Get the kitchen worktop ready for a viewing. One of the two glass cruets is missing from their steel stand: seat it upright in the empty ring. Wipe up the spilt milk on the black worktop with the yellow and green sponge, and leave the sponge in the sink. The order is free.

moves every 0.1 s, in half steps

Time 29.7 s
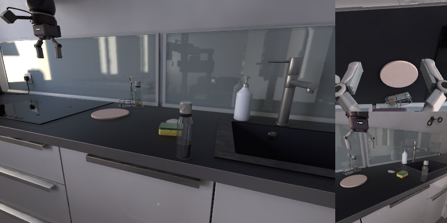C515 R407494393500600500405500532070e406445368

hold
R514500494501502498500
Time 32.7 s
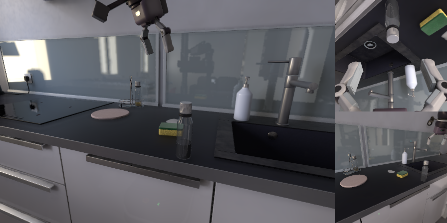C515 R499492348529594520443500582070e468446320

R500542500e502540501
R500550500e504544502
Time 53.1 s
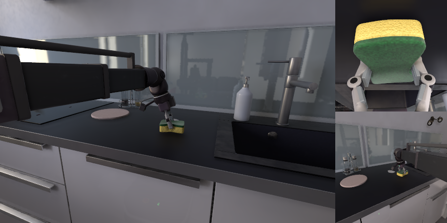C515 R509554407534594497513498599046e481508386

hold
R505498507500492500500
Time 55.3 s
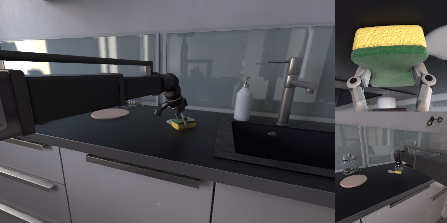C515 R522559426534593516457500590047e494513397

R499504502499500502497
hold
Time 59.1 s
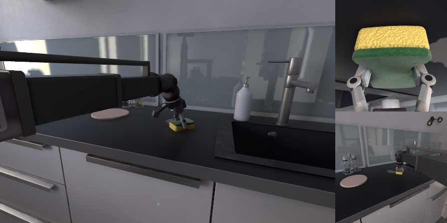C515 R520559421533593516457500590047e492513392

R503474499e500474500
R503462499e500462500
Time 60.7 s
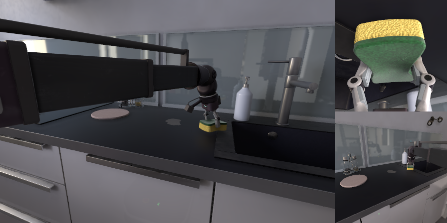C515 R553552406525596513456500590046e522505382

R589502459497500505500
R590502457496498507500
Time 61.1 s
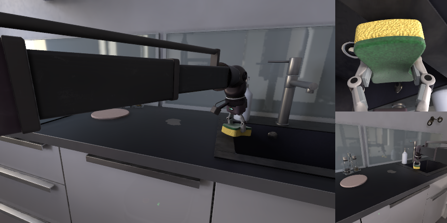C515 R573553396519598509455500589046e543505375

R589506459494500513500
R587506458491500518500
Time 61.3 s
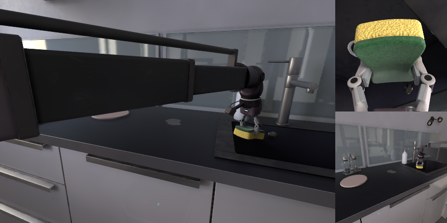C515 R583553392514599507455500589046e554505373

R578504462489500519500
R567502468489500517500
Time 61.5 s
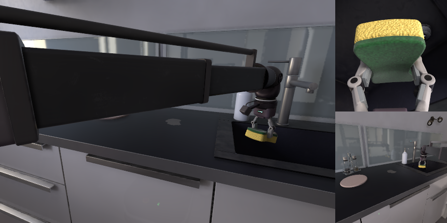C515 R591554388506600503455500589046e566505371

R549500477493500514500
R532500484496500509500
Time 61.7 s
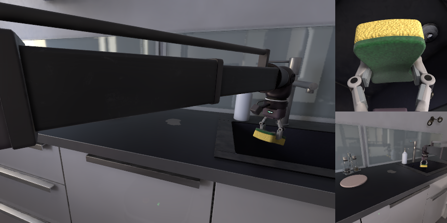C515 R596554386501600501455500589046e575505370

R515500492
R504500497499500502500
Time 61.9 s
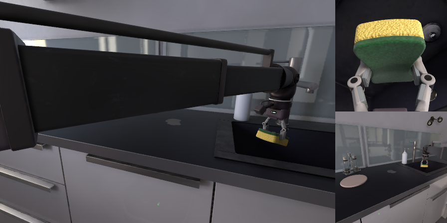C515 R597554385500600500455500589046e577505370

hold
hold
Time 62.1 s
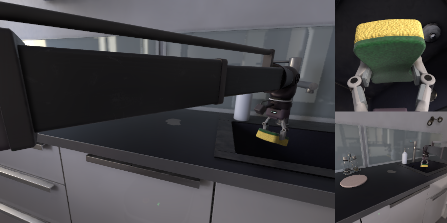C515 R598554385500600500455500589046e578505370

R499504502
R499510502e499512502
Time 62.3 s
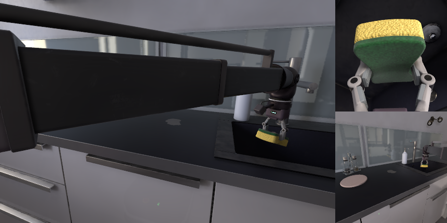C515 R597554385500600500455500589046e578505370

R500522500e500522500
R500534500e500534500
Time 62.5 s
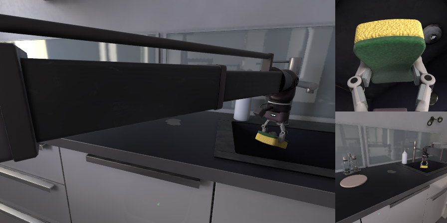C515 R597557385500600500455500589046e578507370

R500546500e500540500
R500554500e500544500
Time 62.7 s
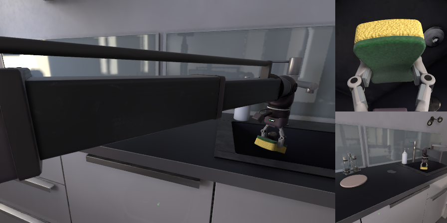C515 R597562385500600500455500589046e578512370

R500556500e500544500
R500556500e500542500
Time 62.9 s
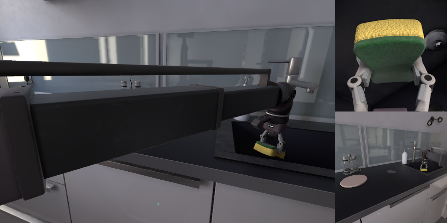C515 R597567385500600500455500589046e578517370

R500554500e500542500
R500556500e500542500
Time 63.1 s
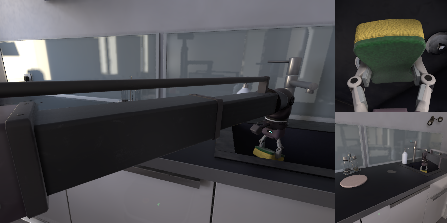C515 R597572385500600500455500589046e578522370

R500556500e500542500
R500558500e500542500
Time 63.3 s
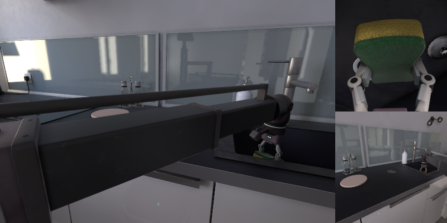C515 R597577385500600500455500589046e578527370

R500556500e500542500
R500556500e500544500
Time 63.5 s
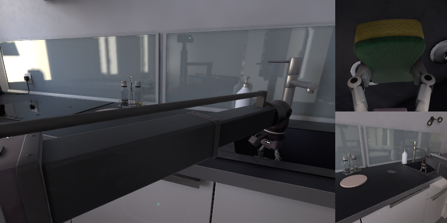C515 R597581385500600500455500589046e578532370

R500556500e500542500
R500556500e500544500
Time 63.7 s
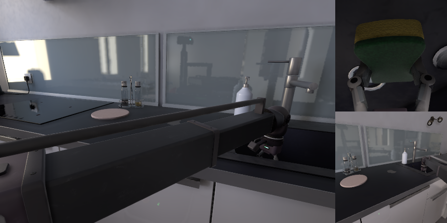C515 R597587385500600500455500589046e578537370

R500556500e500542500
R500554500e500542500
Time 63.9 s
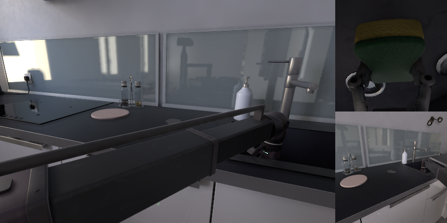C515 R597592385500600500455500589046e578542370

R500546500e500542500
R500534500e500534500
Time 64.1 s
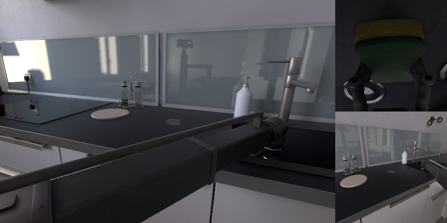C515 R597597385500600500455500589046e578547370

R500518500e500518500
hold
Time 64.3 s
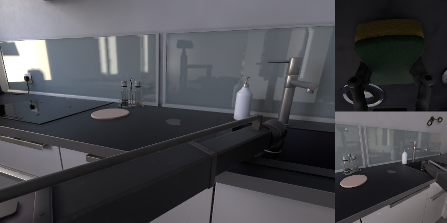C515 R597599385500600500455500589046e578550370

R500498500
hold
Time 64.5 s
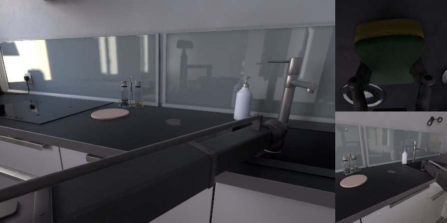C515 R597598385500600500455500589046e578550370

hold
R500498500500500500524
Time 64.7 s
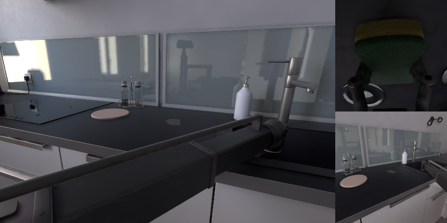C515 R597598385500600500455500589046e578550370

hold
R500500500
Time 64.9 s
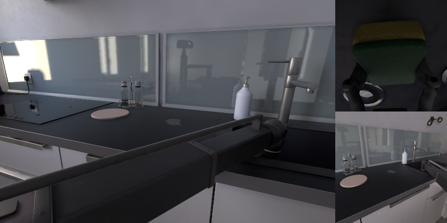C515 R597598385500600500455500589060e578549370

hold
hold
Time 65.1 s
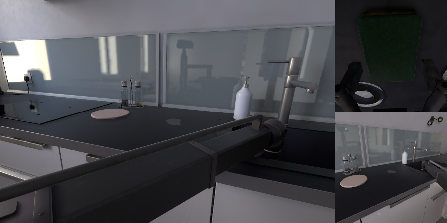C515 R597598385500600500455500589070e578549370

hold
hold
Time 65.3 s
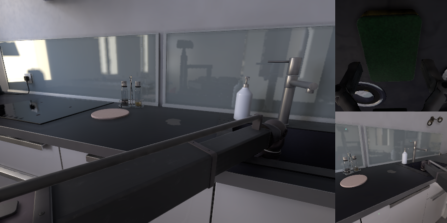C515 R597598385500600500455500589070e578549370

hold
R500496500
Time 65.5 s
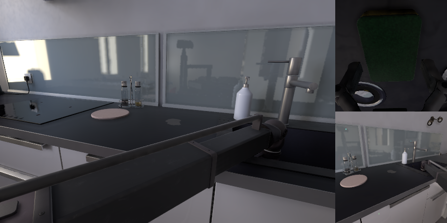C515 R597598385500600500455500589070e578549370

R500488500e500488500
R500478500e500478500
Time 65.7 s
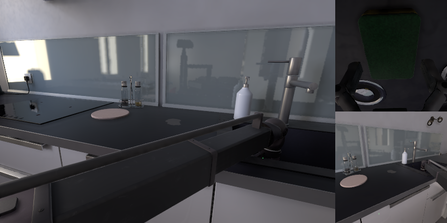C515 R597597385500600500455500589070e578548370

R500466500e500466500
R500454500e500460500
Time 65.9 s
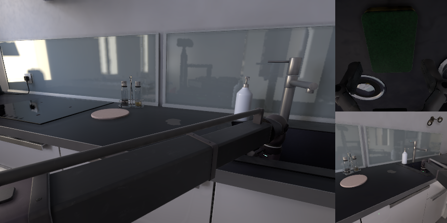C515 R597592385500600500455500589070e578545370

R500444500e500456500
R500444500e500456500
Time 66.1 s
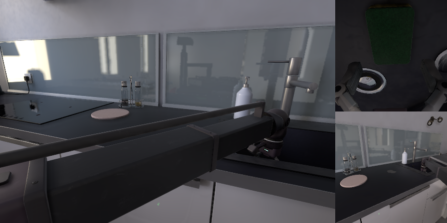C515 R597587385500600500455500589070e578540370

R500442500e500456500
R500444500e500458500
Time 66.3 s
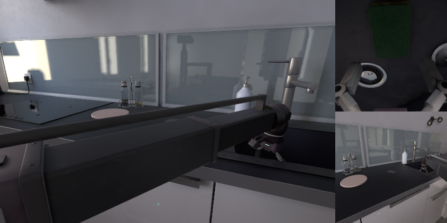C515 R597582385500600500455500589070e578535370

R500442500e500458500
R500444500e500458500
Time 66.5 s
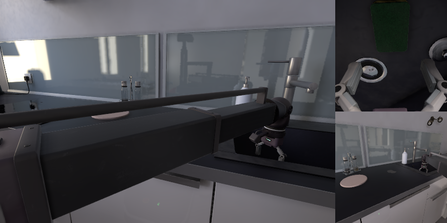C515 R597577385500600500455500589070e578530370

R500444500e500458500
R500444500e500458500
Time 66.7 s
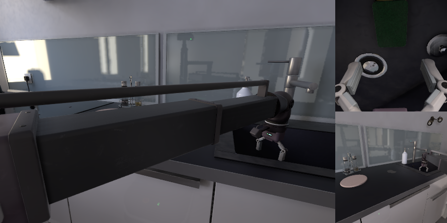C515 R597572385500600500455500589070e578525370

R500442500e500456500
R500444500e500458500
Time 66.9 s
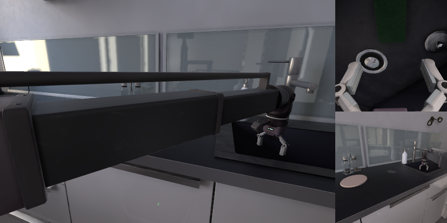C515 R597567385500600500455500589070e578520370

R500444500e500458500
R500444500e500458500
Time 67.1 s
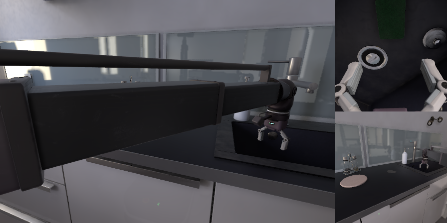C515 R597562385500600500455500589070e578515370

R500446500e500458500
R500454500e500458500
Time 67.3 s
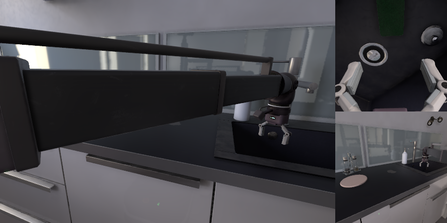C515 R597557385500600500455500589070e578510370

R500466500e500466500
R500484500e500484500
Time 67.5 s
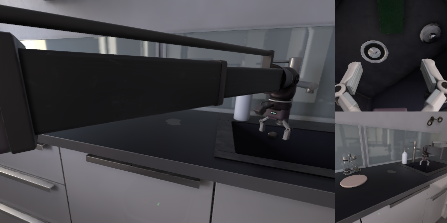C515 R597554385500600500455500589070e578506370

hold
hold
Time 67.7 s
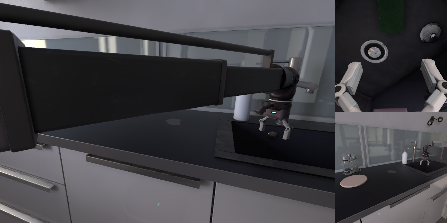C515 R597554385500600500455500589070e578505370

hold
hold
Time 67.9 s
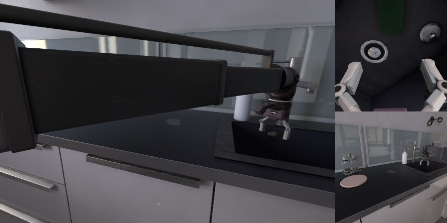C515 R597554385500600500455500589070e578505370

hold
hold
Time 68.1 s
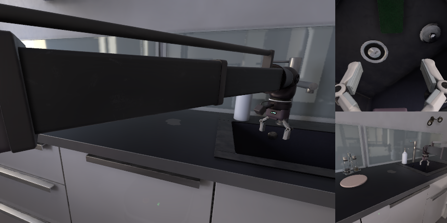C515 R597554385500600500455500589070e578505370

hold
hold
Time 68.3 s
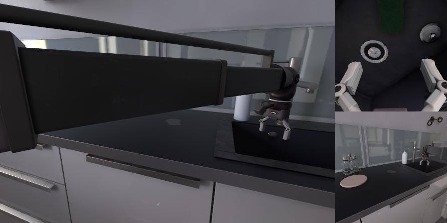C515 R597554385500600500455500589070e578505370

hold
hold
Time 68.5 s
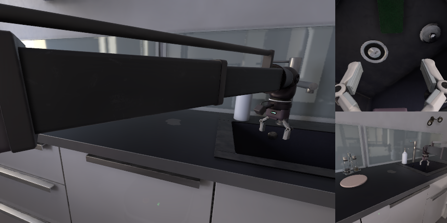C515 R597554385500600500455500589070e578505370

hold
hold
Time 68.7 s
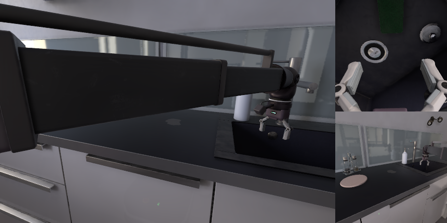C515 R597554385500600500455500589070e578505370

hold
hold
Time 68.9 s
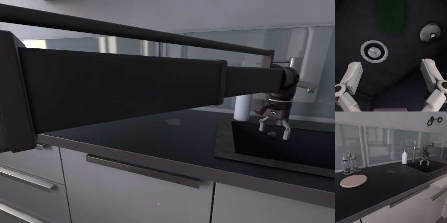C515 R597554385500600500455500589070e578505370

hold
hold
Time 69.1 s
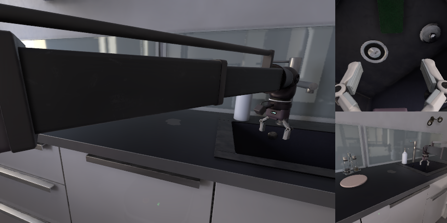C515 R597554385500600500455500589070e578505370

done
